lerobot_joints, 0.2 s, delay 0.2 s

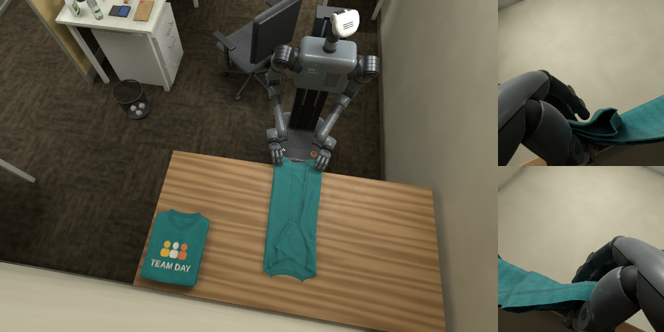R joints -21 13 -24 98 12 34 -2, 507 -151 3, 89 30 -33, 35 0 94, 29, tips 17 22 124, 25 67 125, 6 67 124, -15 70 121. L joints -21 1 -29 94 6 33 -8, 506 56 5, 89 -32 -32, -34 0 -94, 30, tips 17 -22 123, 26 -70 125, 6 -68 124, -15 -72 121. Torso joints 582. Base. Camera 1251 -209 1557, -41 -7 -91, -16 99 0
{"right_j1.pos": -21.3, "right_j2.pos": 12.6, "right_j3.pos": -23.8, "right_j4.pos": 97.7, "right_j5.pos": 12.4, "right_j6.pos": 34.1, "right_j7.pos": -2.1, "right_grip.pos": 30, "right_thumb_x.pos": 16.8, "right_thumb_y.pos": 21.5, "right_thumb_z.pos": 123.7, "right_index_x.pos": 25.3, "right_index_y.pos": 66.9, "right_index_z.pos": 124.7, "right_middle_x.pos": 5.6, "right_middle_y.pos": 67.0, "right_middle_z.pos": 124.5, "right_ring_x.pos": -14.6, "right_ring_y.pos": 69.9, "right_ring_z.pos": 121.2, "left_j1.pos": -21.1, "left_j2.pos": 0.8, "left_j3.pos": -28.9, "left_j4.pos": 94.1, "left_j5.pos": 6.1, "left_j6.pos": 33.3, "left_j7.pos": -7.9, "left_grip.pos": 31, "left_thumb_x.pos": 16.6, "left_thumb_y.pos": -22.3, "left_thumb_z.pos": 123.4, "left_index_x.pos": 25.6, "left_index_y.pos": -69.8, "left_index_z.pos": 125.0, "left_middle_x.pos": 5.6, "left_middle_y.pos": -68.2, "left_middle_z.pos": 124.2, "left_ring_x.pos": -14.8, "left_ring_y.pos": -72.1, "left_ring_z.pos": 121.2, "t1.pos": 582.4, "forward.pos": 0.0, "left.pos": 0.0, "turn_left.pos": 0.0}

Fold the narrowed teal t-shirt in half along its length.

{"right_j1.pos": -24.8, "right_j2.pos": 13.0, "right_j3.pos": -24.0, "right_j4.pos": 102.9, "right_j5.pos": 11.4, "right_j6.pos": 32.3, "right_j7.pos": -2.1, "right_grip.pos": 35, "right_thumb_x.pos": 16.9, "right_thumb_y.pos": 20.0, "right_thumb_z.pos": 123.8, "right_index_x.pos": 26.3, "right_index_y.pos": 73.4, "right_index_z.pos": 124.8, "right_middle_x.pos": 5.6, "right_middle_y.pos": 73.7, "right_middle_z.pos": 124.4, "right_ring_x.pos": -14.6, "right_ring_y.pos": 73.9, "right_ring_z.pos": 121.2, "left_j1.pos": -24.7, "left_j2.pos": 1.2, "left_j3.pos": -29.9, "left_j4.pos": 99.3, "left_j5.pos": 4.8, "left_j6.pos": 31.4, "left_j7.pos": -8.0, "left_grip.pos": 41, "left_thumb_x.pos": 16.6, "left_thumb_y.pos": -18.3, "left_thumb_z.pos": 123.4, "left_index_x.pos": 25.6, "left_index_y.pos": -74.8, "left_index_z.pos": 124.0, "left_middle_x.pos": 5.6, "left_middle_y.pos": -75.1, "left_middle_z.pos": 124.2, "left_ring_x.pos": -14.8, "left_ring_y.pos": -75.1, "left_ring_z.pos": 121.3, "t1.pos": 582.5, "forward.pos": 0.1, "left.pos": 0.0, "turn_left.pos": 0.0}
